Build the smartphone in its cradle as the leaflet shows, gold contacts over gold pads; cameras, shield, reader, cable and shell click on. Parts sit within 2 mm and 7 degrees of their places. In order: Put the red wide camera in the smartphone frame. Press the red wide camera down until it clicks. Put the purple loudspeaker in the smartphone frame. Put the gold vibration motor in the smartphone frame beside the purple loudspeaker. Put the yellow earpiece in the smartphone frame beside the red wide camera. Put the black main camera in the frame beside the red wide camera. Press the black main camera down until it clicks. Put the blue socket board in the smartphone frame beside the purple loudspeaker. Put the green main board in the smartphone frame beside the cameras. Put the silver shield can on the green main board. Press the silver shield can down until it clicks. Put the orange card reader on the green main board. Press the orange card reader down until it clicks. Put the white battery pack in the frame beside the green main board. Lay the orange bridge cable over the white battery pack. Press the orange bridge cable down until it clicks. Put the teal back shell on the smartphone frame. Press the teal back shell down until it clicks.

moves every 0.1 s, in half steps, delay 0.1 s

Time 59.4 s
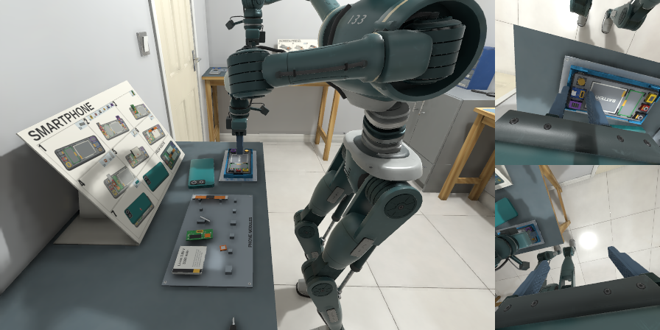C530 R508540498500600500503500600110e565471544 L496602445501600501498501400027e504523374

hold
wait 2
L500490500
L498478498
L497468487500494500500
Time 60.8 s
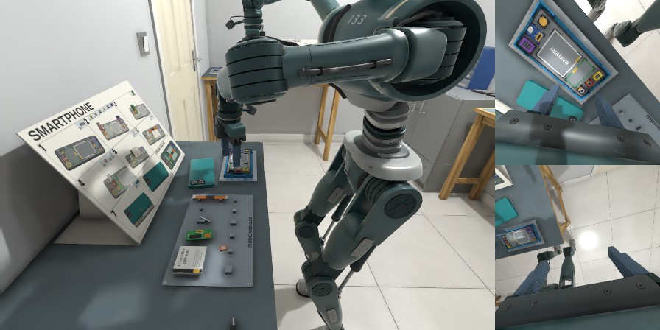C530 R508540498500600499503501600110e565471544 L489595409500600501557500418066e507516340

L476500384498442498500e540490412
L478500387500444498500e542486421
L477500389500444500500
L480500387498444500500
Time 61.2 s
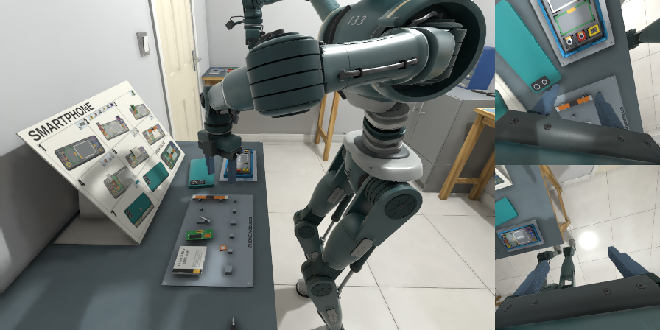C530 R508540498500600499503501600110e565472544 L484595385501600501586500449066e516514322

L478500387498444500500
L476500386498442500500
L477502389500444500500
L479504391500444500500
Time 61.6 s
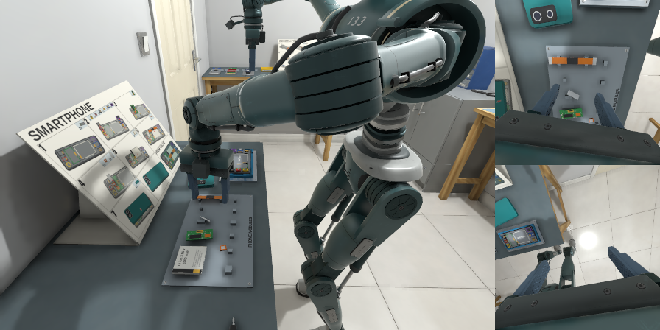C530 R508540498500600499503501600110e565471544 L479595361501600500599499487066e527514309

L482510404500450498500
L487526438498468498500e512504490
L494540472498488500500
L497532493
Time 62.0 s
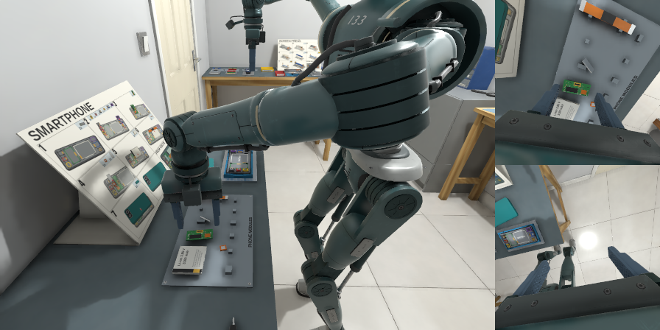C530 R508540498500600500503500600110e565471544 L476600347502600500599498512066e531515306

hold
L500500502
hold
hold
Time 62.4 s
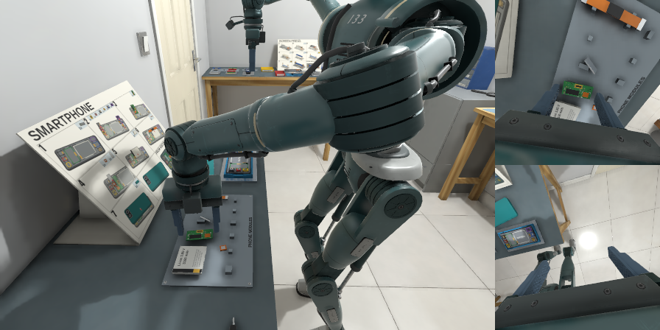C530 R508540498500600500503500600110e565471544 L477602347501600500599499512066e531516306

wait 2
L500506500
L500512500500500502500
L500516500
L500514498
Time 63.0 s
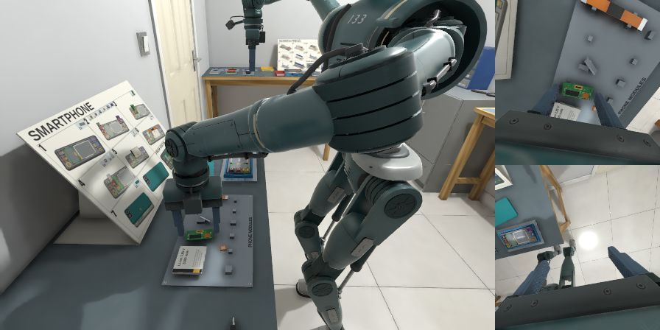C530 R508540498500600500503500600110e565471544 L476603347501600500599499512066e531517306

hold
L500502500
hold
L500500500500500500488
hold
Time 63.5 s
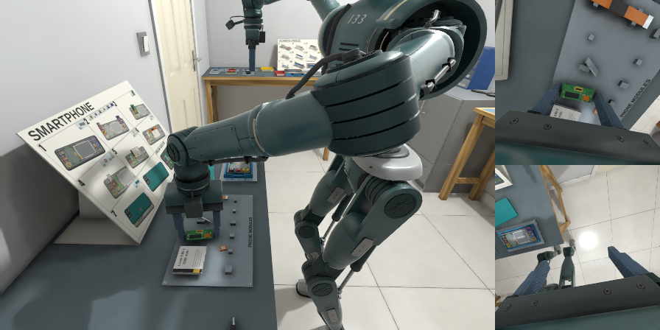C530 R508540498500600500503500600110e565471544 L477605347500600500599500512066e531518306

hold
L500500500
hold
L500500500500500500496
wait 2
L500490500
L500478502
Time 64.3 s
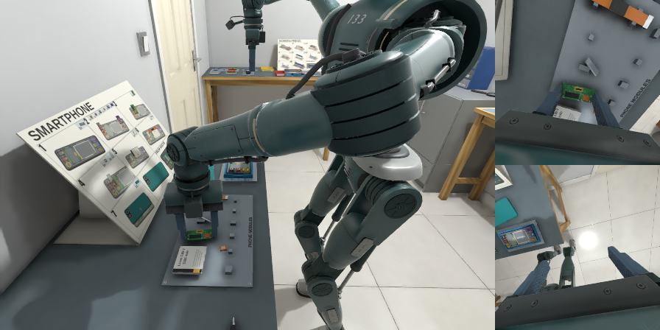C530 R508540498500600500503500600110e565471544 L477605347501600500599499512057e531517306

L501462504
L505454513
L512462550500504500500
L522480587500506500500
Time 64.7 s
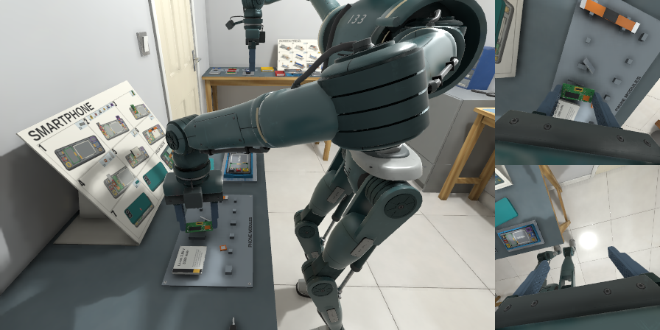C530 R508540498500600500503500600110e565471544 L477597349500600500599500512057e531515306

L528494608500506500500e457494538
L529498611500506500500
L531500613500506500500
L531500611500506498500
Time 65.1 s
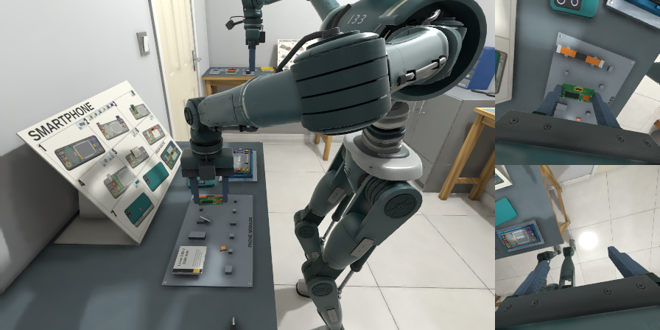C530 R508540498500600500503500600110e565471544 L483595371500600499600500507057e522514315

L531500613500506498500
L529500611500506500500
L531500613502506500500
L529500611502506500500e457504585
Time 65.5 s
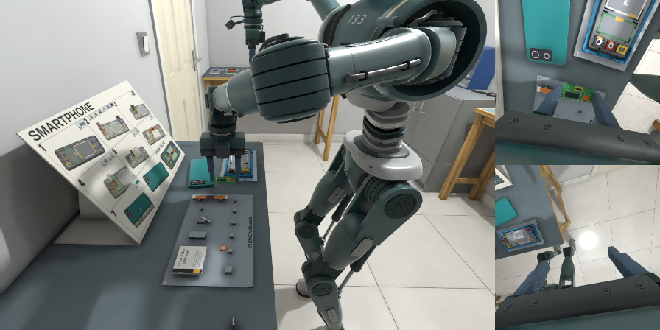C530 R508540498500600500503500600110e565471544 L489595394501600499600499502057e512517330

L530502609500506500500
L525506600500506500500
L520520570
L509534535
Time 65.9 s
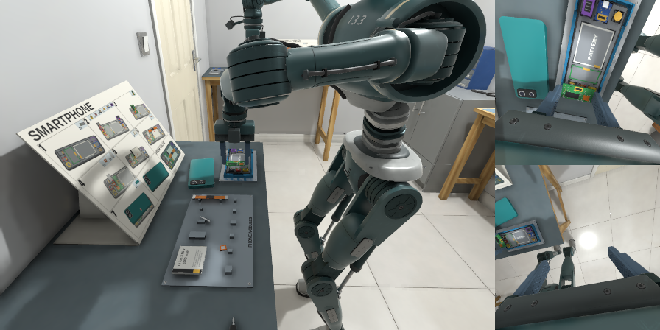C530 R508540498500600500503500600110e565471544 L495596416501600499600499498057e505519347

L502528511
hold
hold
hold
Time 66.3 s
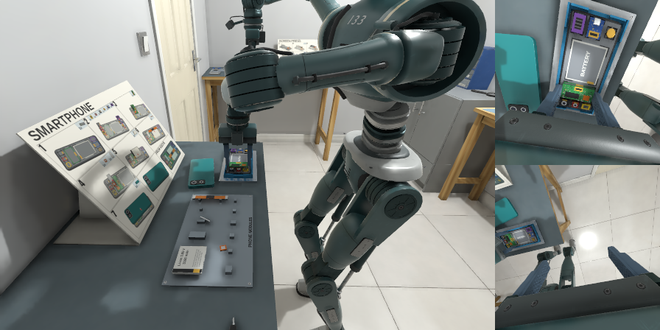C530 R508540498500600500503500600110e565471544 L496600419501600500600499498057e505521348

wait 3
L502502500
L502504502
L502506502
L500506500
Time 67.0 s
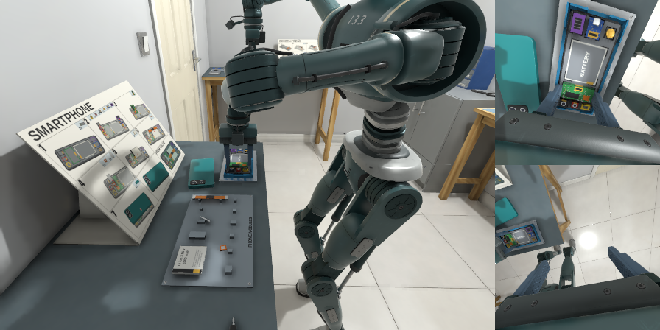C530 R508540498500600500503500600110e565471544 L496601419501600500600499498057e505521349

hold
hold
hold
L500502500500500500510
L500502500500500500504
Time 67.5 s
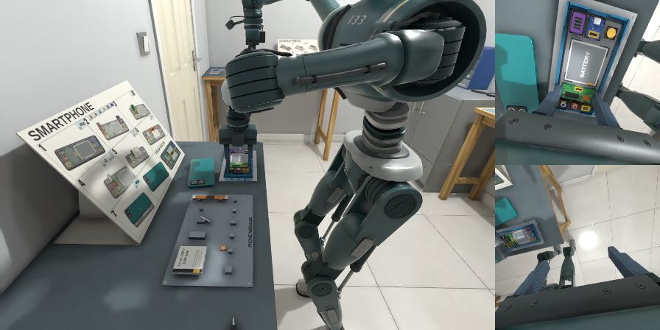C530 R508540498500600500503500600110e565471544 L496602419501600500600499498057e505522349

hold
hold
hold
hold
L500490500
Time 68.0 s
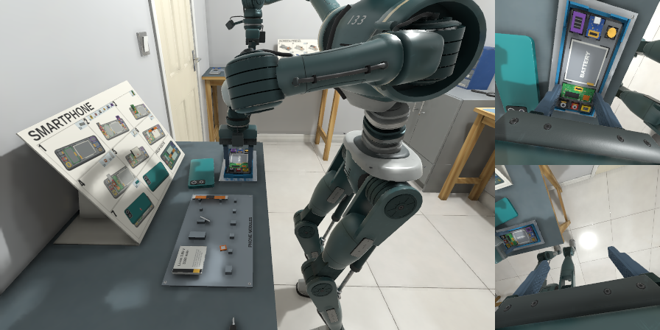C530 R508540498500600500503500600110e565471544 L496602419501600500600499498061e505522349

L500480500
L499470496
L496468491502494502477
L491476477505470513500
